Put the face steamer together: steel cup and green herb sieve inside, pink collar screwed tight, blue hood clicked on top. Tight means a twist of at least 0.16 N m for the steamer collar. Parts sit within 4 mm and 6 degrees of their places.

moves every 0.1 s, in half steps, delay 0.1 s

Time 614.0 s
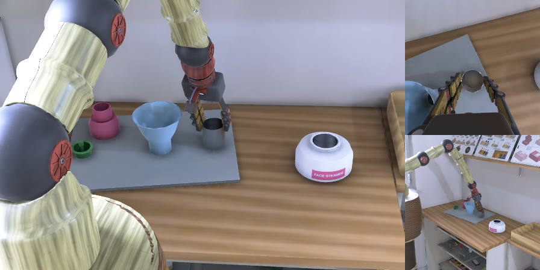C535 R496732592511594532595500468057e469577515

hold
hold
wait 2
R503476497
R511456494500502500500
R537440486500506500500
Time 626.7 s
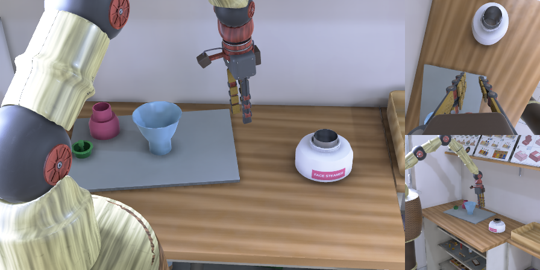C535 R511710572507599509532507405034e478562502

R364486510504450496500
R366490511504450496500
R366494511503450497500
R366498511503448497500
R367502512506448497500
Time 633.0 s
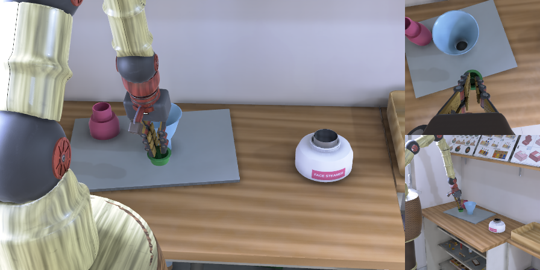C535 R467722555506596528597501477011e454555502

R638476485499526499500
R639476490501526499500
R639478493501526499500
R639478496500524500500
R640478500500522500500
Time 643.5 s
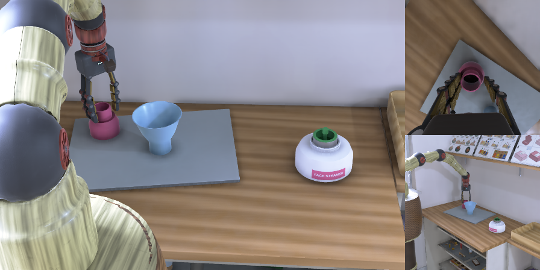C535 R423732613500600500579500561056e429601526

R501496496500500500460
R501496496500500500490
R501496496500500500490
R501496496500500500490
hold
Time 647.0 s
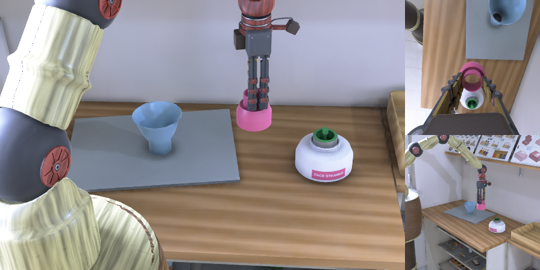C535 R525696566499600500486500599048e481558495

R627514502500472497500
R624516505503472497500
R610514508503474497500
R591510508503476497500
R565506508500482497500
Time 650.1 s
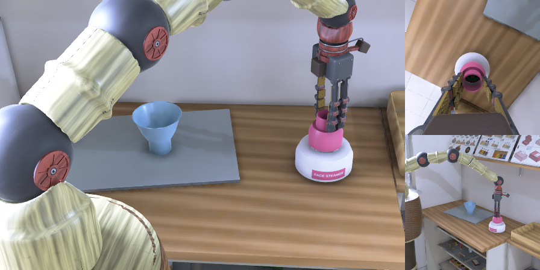C535 R565715569500600500455500589048e505592498

hold
hold
R496500496501526501500
R496500496501556501500
R496500496501584501500
R496500499501600501500
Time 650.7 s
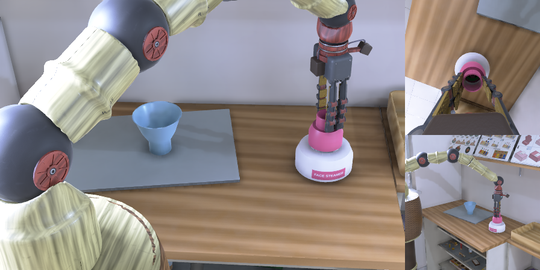C535 R565715569501600500472500596048e505592498

R496500499501608501500
R496500499501610501500
R496500499501612501500
R497500500501612501500
R496500501501612501500
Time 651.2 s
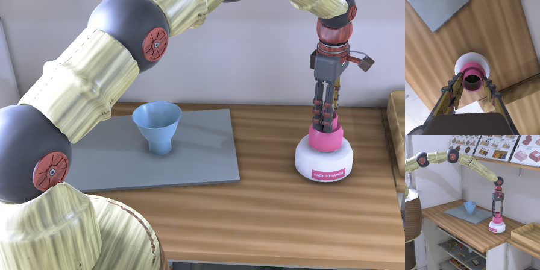C535 R565716569500600499560500580048e505592498

R496500501501612501500
R497500503503612500500
R499500501504612501500
R500500503504612501500
R500500503503612500500
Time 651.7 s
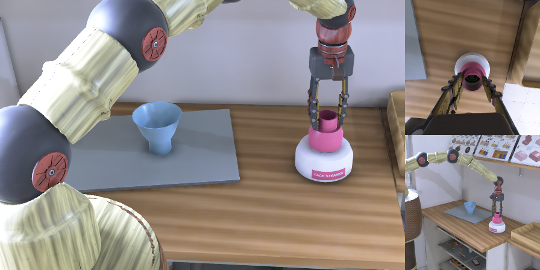C535 R564716569500600499600500495048e505593498

R500500503501612501500
R500500503501612501500
R501500501503612500500
R501500501503612500500
R503500500501610499500
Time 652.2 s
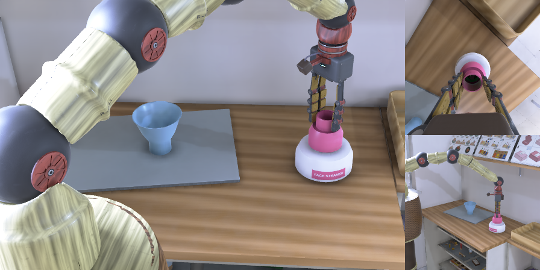C535 R564716569500600499551500414048e505594499

R503500500501610499500
R503500500501612499500
R501500499501612499500
R503500497501612499500
R503500497501612499500
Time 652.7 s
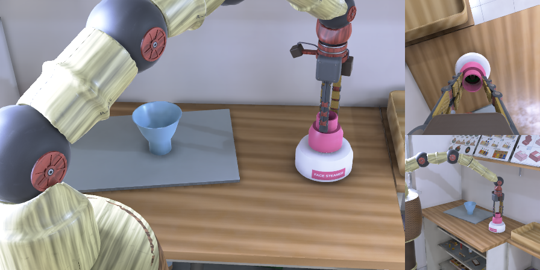C535 R564716569500600500457499410048e505594499

R503498497503612500500
R501498496503612500500
R501496496500612500500
R501496496500608500500
R500496494500594500500
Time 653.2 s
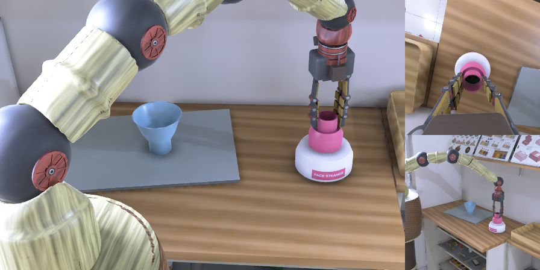C535 R564716570500600501401500486048e505593498

R499496496500574500511
R499494496500544500500
hold
hold
hold
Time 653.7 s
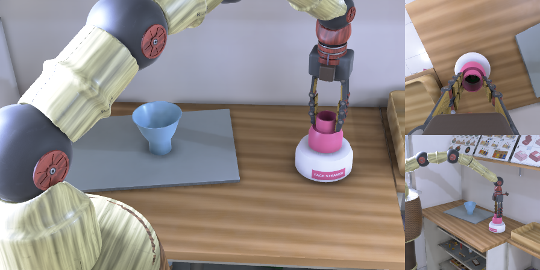C535 R564716570501600500408501538048e505593498

hold
hold
R496496499
hold
hold
hold
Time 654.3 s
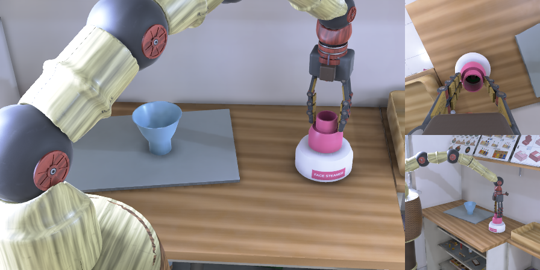C535 R564716569501600500408501538059e505593498

R497496497500474500500
R497496497500444500500
R497496497500414500500
R497496497500398500500
R497496497500390500500
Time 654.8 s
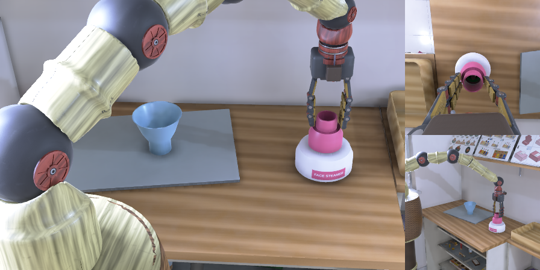C535 R564716569500600500400500495059e505593498

R497496497500386497500
R497496497500386497500
R497494497500386500500
R497496497500388500500
R497496497501388499500
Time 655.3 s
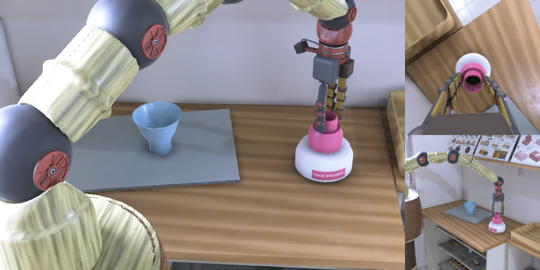C535 R564716569500600500451500413059e505593498

R497496497500386497500
R497494497500386497500
R497494497499386499500
R497496497499388499500
R499496499500388500500
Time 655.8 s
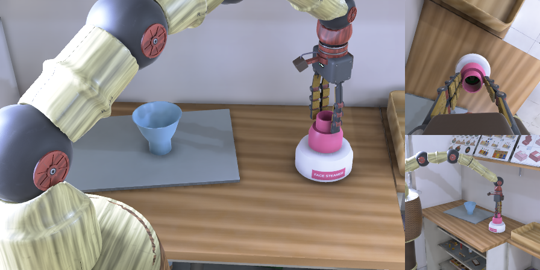C535 R564716569500600500547500412059e505593498

R499496499501388499500
R499494499501386499500
R497496497500386497500
R497496497500386497500
R496496499500388497500
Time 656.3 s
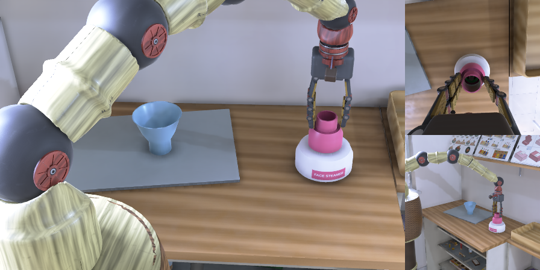C535 R565716569500600500600500493059e505593498

R496494499499388499500
R497494497499388499500
R497496497500386500500
R497496497501386499500
R497496497501386499500
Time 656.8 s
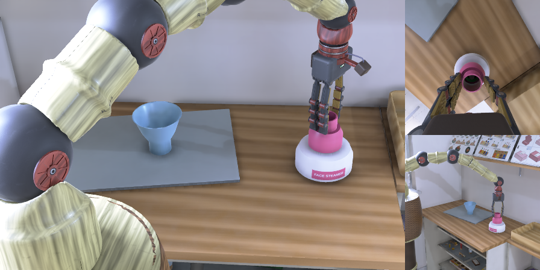C535 R564716569500600500560500580059e505594498

R497494497501390499500
R497496497499406499500
R497496497499426499500
R496496499500456500500
R496496499
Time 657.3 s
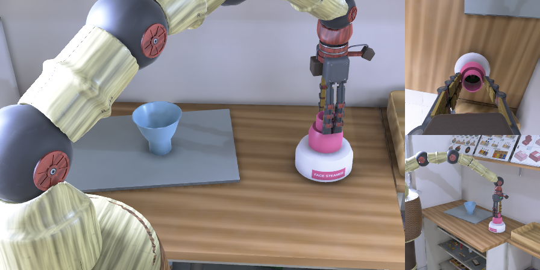C535 R565716569500600500482500598059e505594498

hold
R497496497501502499460
R497496497501500499460
R497496497500500500460
R497496497
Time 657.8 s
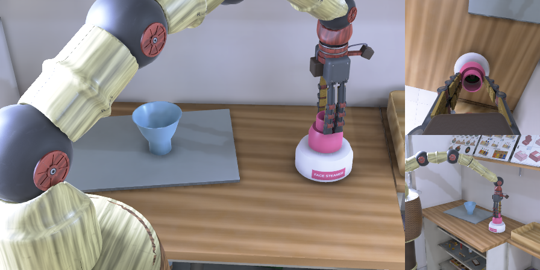C535 R564716569500600501479500598059e505593498

hold
R497494497500500500460
R497496497500500500460
R497496497500500500490e506508508
R497496497500500500490e504512510
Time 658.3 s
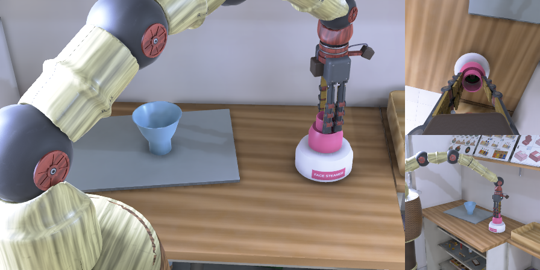C535 R565716569500600500479500598048e505594498

R497496497500500500490
hold
hold
hold
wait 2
R497496497500528500500
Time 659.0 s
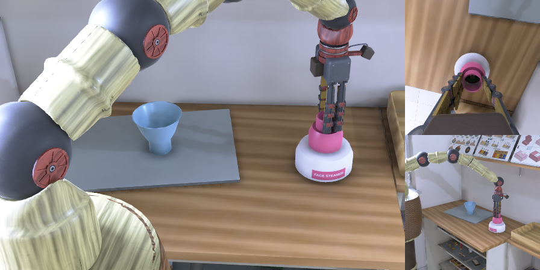C535 R565716569500600500479500598048e505593498

R497496497500558500500
R497498497500586500500
R496500499500602500500
R496500499500612500500
R497500500501614501500
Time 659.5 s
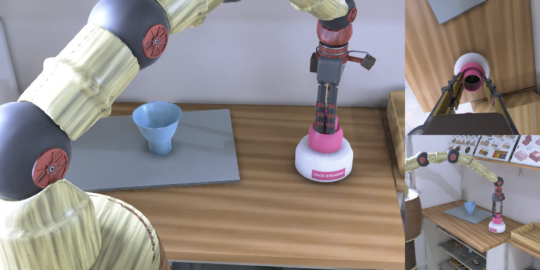C535 R565717569500600500542500591048e505593498

R497500500501614501500
R497502500501614501500
R497502500501614501500
R499500501501614501500
R499500501501614501500
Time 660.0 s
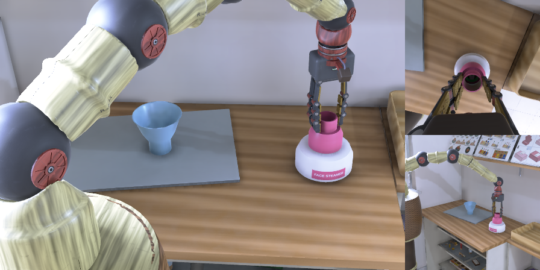C535 R564717569501600500599499512048e505593499

R499500501501614501500
R499500501503614503500
R500500503503614503500
R501500501504614501500
R501500501503614500500
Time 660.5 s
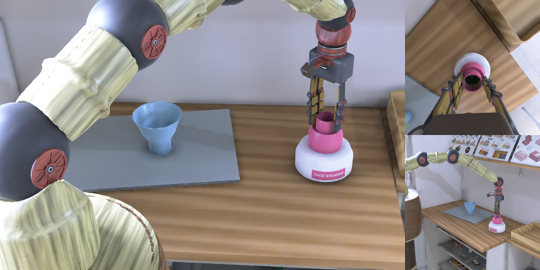C535 R564717569500600499563499422048e505594499

R501500501503614500500
R501500501503612500500
R503500500503602500500
R503500500503588500500
R501500499503570497500
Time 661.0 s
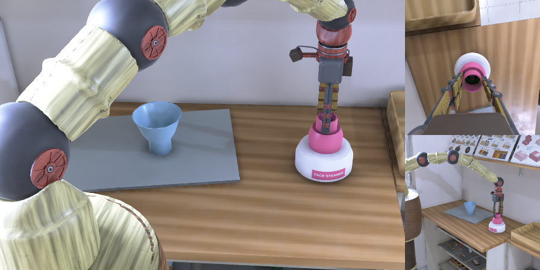C535 R564717569499600499473499404048e505595499

R501500499503552497500
R501500499501530499500
hold
hold
hold
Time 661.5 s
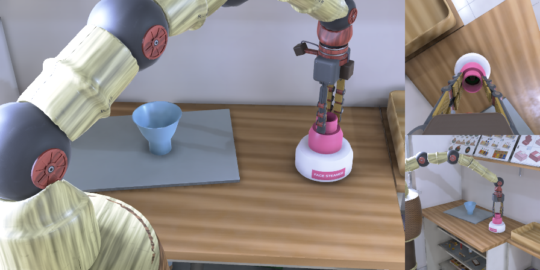C535 R564717569499600500446499416048e505594499

hold
R501500499501504499516
hold
hold
hold
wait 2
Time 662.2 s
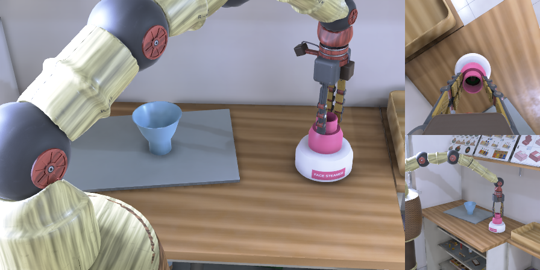C535 R565718569499600500445500417054e506595499

hold
R493492496
hold
hold
hold
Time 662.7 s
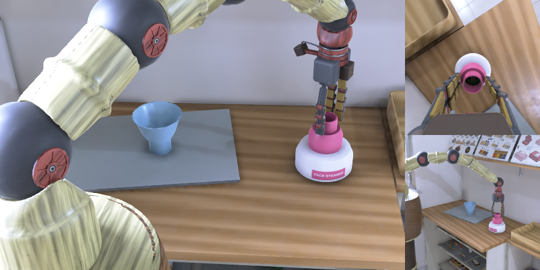C535 R564718569500600500444500417064e505594498

R499476499
R496456499500498500500
R483446497501492499500
R462460496503482497540
R435472501504468496540
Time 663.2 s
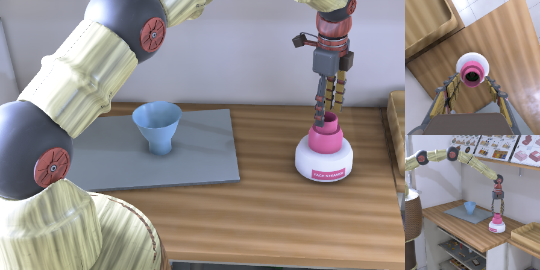C535 R563711569500600501447501415064e504588497

R410484504504454493540
R390492504506446491540
R381496504506440491540
R380500502506438491540
R380502502506438491540
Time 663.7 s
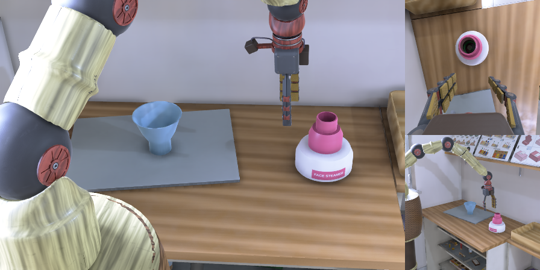C535 R538708570505600507490508401089e491571497

R381504504506440491539
R383504505506440491500
R384506504504440490500
R384508504504438490500
R384508504506438489500
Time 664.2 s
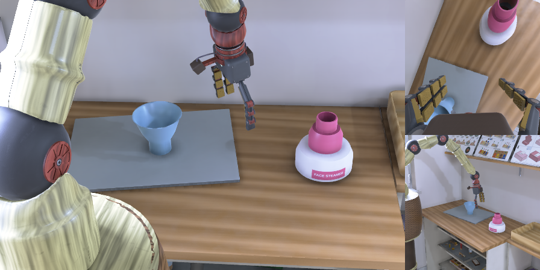C535 R508710572508598516544511411131e475562497

R387510504506440489500
R387510504506440489500
R388512505506440489500
R391514505506440489500
R397514505506444489500
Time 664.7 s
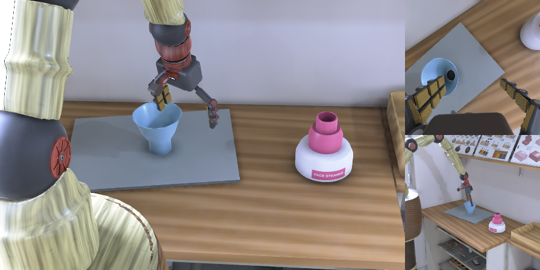C535 R479714573508597525585507448132e460558499

R411514505506450489500
R426514503506458491500
R446512503506470494500
R465506502503480497500
R482502502501490499500
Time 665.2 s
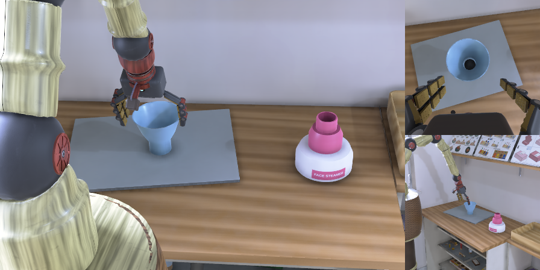C535 R460718575505595531599500483132e449559501

R493498499
hold
hold
hold
hold
hold
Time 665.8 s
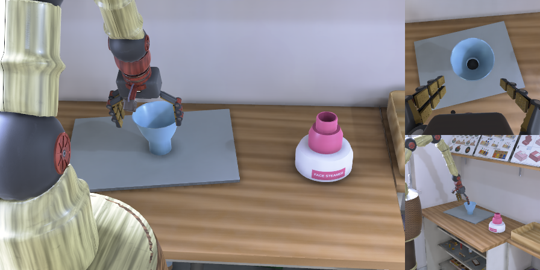C535 R458718575505595532599500486132e448560501

R504498499
R506498497
R506496497
hold
hold
hold
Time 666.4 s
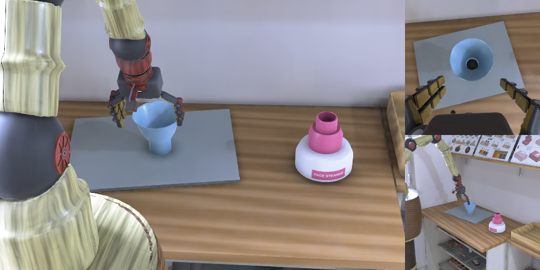C535 R458718575505595532599500486132e448560501

R504510510
R507524524
R509540537
R510548547
R509552548
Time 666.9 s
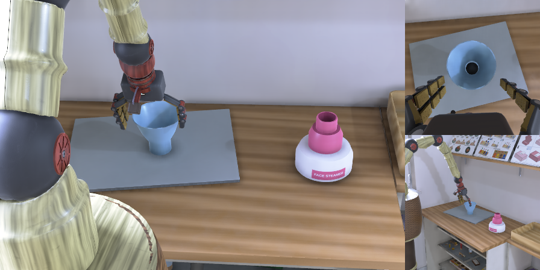C535 R460725581505595531599500486132e449565505

R509550548
R509550548
R509548545
R507540538
R506528528
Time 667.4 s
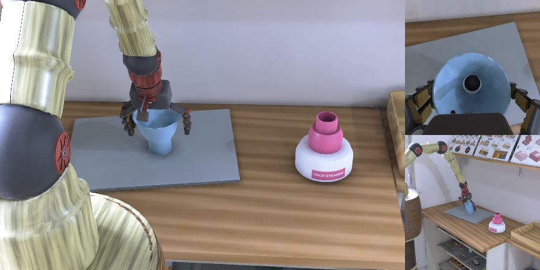C535 R462739594505595531599500486132e450582514

R504514513
hold
hold
hold
hold
